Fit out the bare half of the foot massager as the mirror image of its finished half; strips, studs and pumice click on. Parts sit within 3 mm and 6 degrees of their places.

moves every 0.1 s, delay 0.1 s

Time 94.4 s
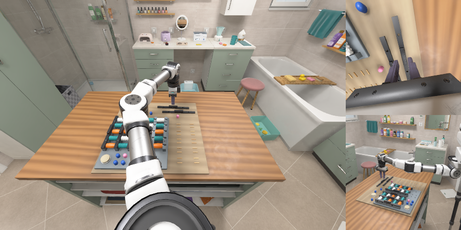C545 R501635417500600500505500600025e467575333

hold
hold
hold
R500509500500501500500
R501519500500502500500
R501522500
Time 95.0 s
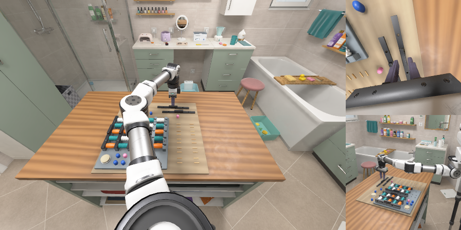C545 R501639417500600500506500600025e467577333

R500517500
R499509500
hold
hold
R500500500500500500475
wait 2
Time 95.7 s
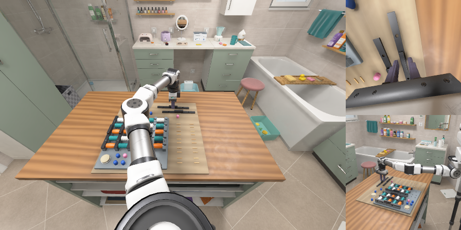C545 R501644417500600500507500600025e467579333

hold
hold
hold
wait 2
R500491500500498500500
R499483497500494500500
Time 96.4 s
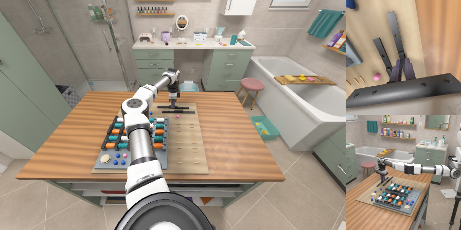C545 R501644417500600500506500600011e467579333

R495473489500485500500
R490471479500477500500
R486472470500472500500
R485477465499471500500
R483482462499471500500
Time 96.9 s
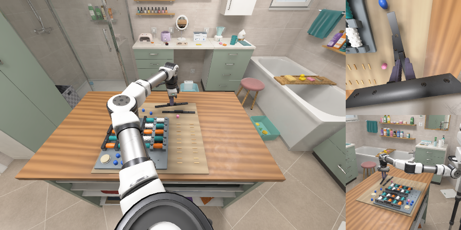C545 R497631408500600501473499596011e452570326

R483485461499470500500
R482488460499470499500
R482489460499470499500
R482491460499471500500
R482492460499471500500
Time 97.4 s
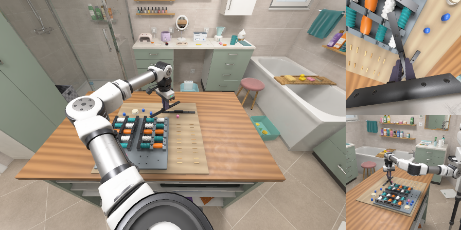C545 R488624388500600500429500571011e435563311

R482494459499471500500
R481496459499470500500
R482499460499471500500
R483502462500472500500e479495466
R485506467500475500500
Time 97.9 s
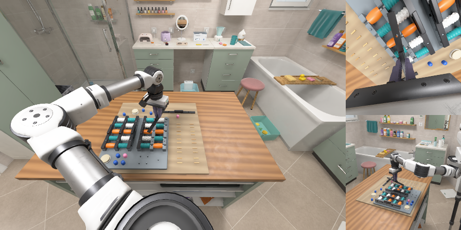C545 R478622368500600500404500528011e422558294

R488511473499478500500
R493515484499486500500
R497517493499493500500
R499514499500497500500
R500509501
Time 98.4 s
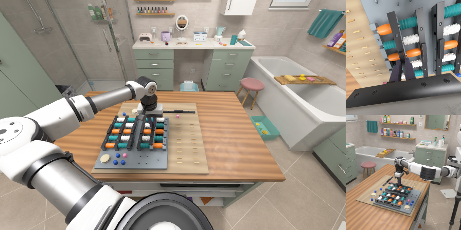C545 R474627359500600500400500502011e419558288

hold
R500501500
hold
hold
hold
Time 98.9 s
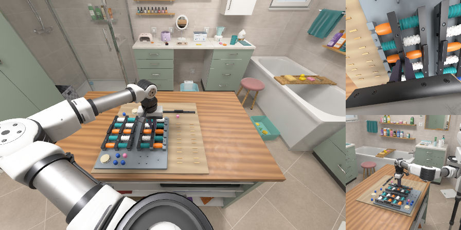C545 R474630359500600500400500500011e418559288

R500503500500501500500
R499506500501502501500
R499507500
R499505500
R499504500
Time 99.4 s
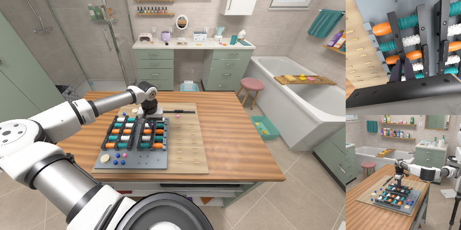C545 R474632359499600501400499502011e418560288

R498504500
R498507500
R499511500
R500513500
R500513500
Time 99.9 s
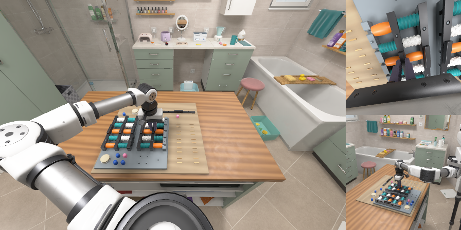C544 R474634359500600501400500502011e418562289

R499514500
hold
hold
R499506500
R499500500
R499498500
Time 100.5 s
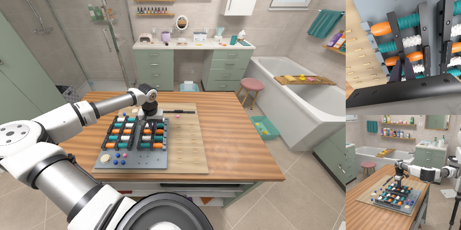C545 R474634359499600501400499502011e418561288

hold
hold
R500500500500500500500
hold
hold
hold
R500500500500500500510
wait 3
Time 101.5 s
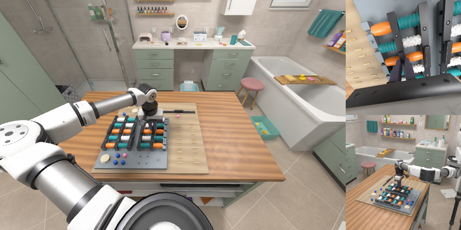C545 R474634359499600501400499502012e418561288

hold
hold
R500490500500503500500
R501481503500507500504
R508475512500515500500
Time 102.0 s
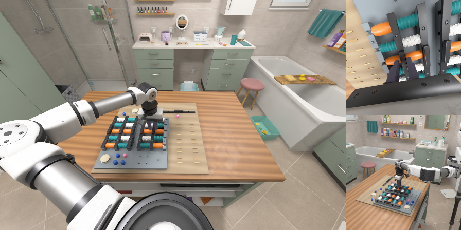C545 R474630359500600501400499506025e418560288

R517478521499524500500
R523483530500529500500
R526489533500531500500
R527494535500531500500
R528498535500531500500
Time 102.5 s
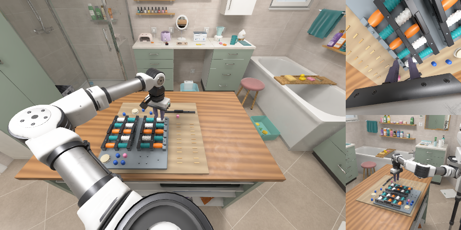C545 R485623373500600500414500551025e428560303

R527501535500531500500
R527503535501531500500
R527504535501531500500
R527506535500531500500
R527508535500531500500
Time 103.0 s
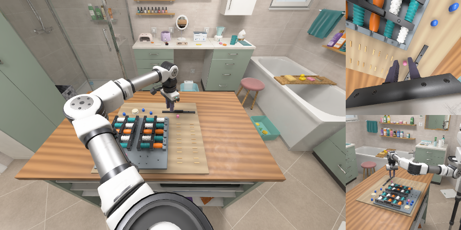C545 R499624391500600500453500588025e443564319

R526511534501530500500
R523514530501528499500
R519516525500525500500
R512518517500519500500
R507518509501512500500
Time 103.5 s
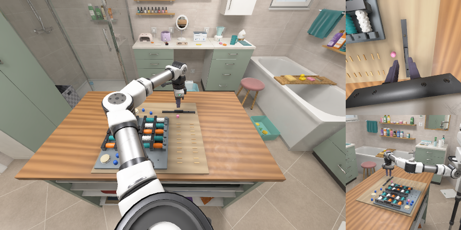C545 R509631404500600499496501600025e459571329

R502514503501506500500
R500509501
R500505500
hold
hold
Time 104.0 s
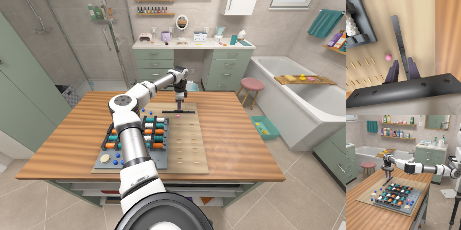C545 R510636405500600500501500600025e460573330

hold
R499509500
R499518501500501500500
R499522501
R500517500
R500510499
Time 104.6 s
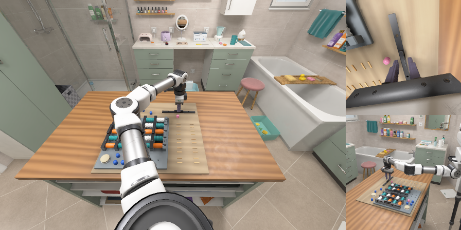C545 R510643405500600500502500600025e460577330

hold
hold
R500500500500500500475
hold
hold
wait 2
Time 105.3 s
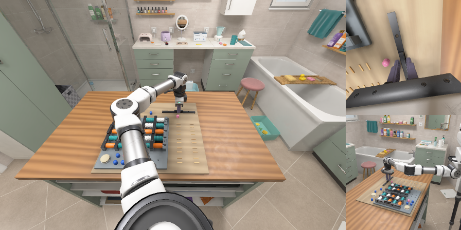C545 R510644405500600500502500600011e459577330

hold
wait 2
R500491500500503499500
R499482498500508499500
R495474490500517500500
R492473480500525500500
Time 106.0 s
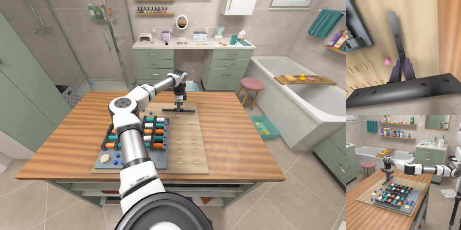C545 R509638404500600500514500599011e457574329

R489475473500529500500
R487479469500530500500
R486483467500531500500
R485485465500531500500
R485488465500531500500
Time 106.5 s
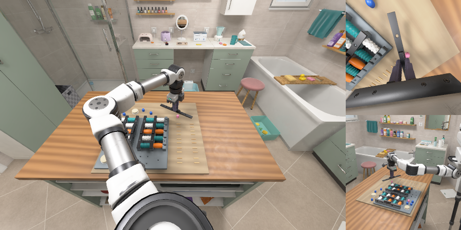C545 R503627388500600501561499579011e443568319

R485490465499530500500
R485492464499530500500
R485493464499530500500
R484495463500531500500
R485497464500530500500
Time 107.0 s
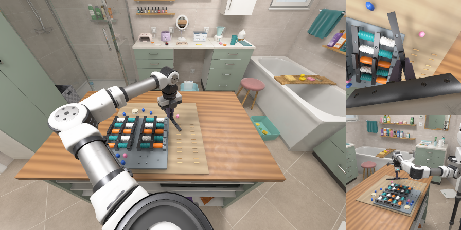C545 R495623370500600500593500537011e430567307

R486502467500528500500
R488506472500525500500
R492513481499518500500
R496516491499511500500
R499514498
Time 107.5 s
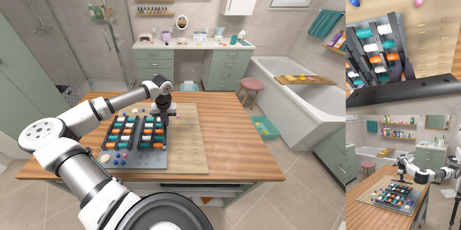C545 R490627359500600500600500500011e422570298

R500509500
R500505500
hold
hold
R500500500
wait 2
R500503500501500502500
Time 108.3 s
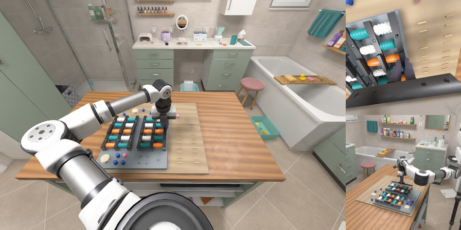C545 R490630358500600500600500499011e422571298

R500506500
R500507500501500502500
R499507500
R500508500
R500510500
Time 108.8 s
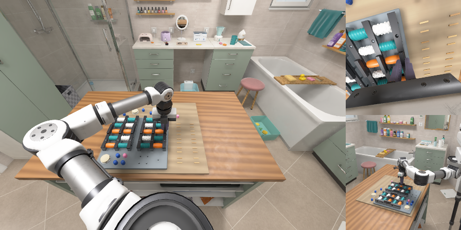C545 R490633358498600501600502499011e422572298

R500512501
R500514500
R500515500
hold
R500514500499500500500
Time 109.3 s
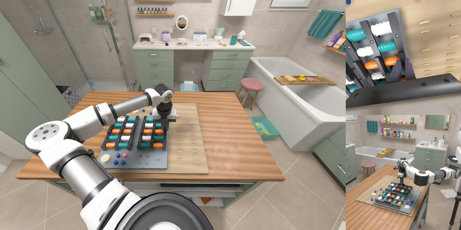C544 R490634359498600502600502499011e422573299

hold
hold
R500506500
R500500500
R500499500
R500498500
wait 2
R500500500500500500500
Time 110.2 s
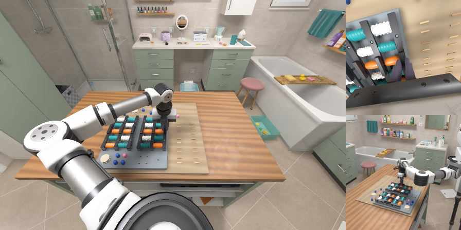C545 R490634359498600501600502499011e422572298

hold
hold
hold
R500500500500500500510
hold
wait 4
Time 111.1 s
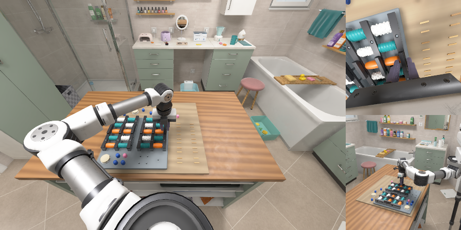C545 R490634359498600501600502499021e422572298

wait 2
R500492501
R502485504499500500508
R509482516
R517487530
R523493544
R526498550500500499500
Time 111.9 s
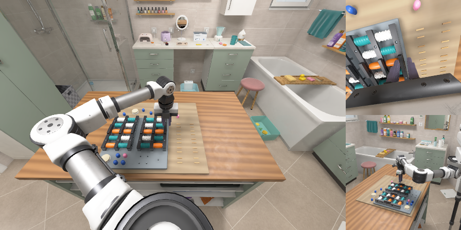C545 R494628367498600500600502499029e430569308

R526503549
R524507545
R520511539501500499500
R516514532
R510517521
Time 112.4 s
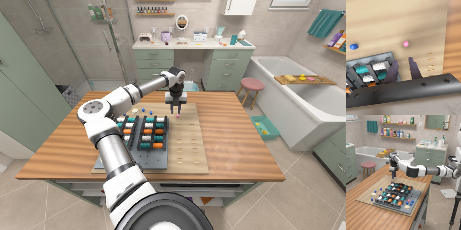C545 R506630389500600500600500499029e446572322

R505518511
R502514504
R501510502
hold
hold
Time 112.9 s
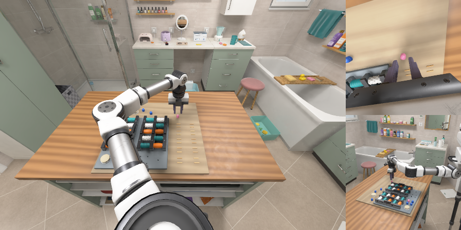C545 R508637393500600500600500499029e449575324

hold
R499510499
R499519499
R499523500
R500517501
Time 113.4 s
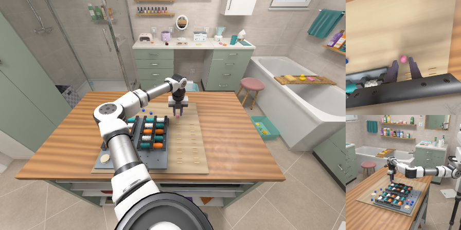C545 R508643393500600500600500499029e449578324

R500510500
hold
hold
R500499500500500500471
hold
hold
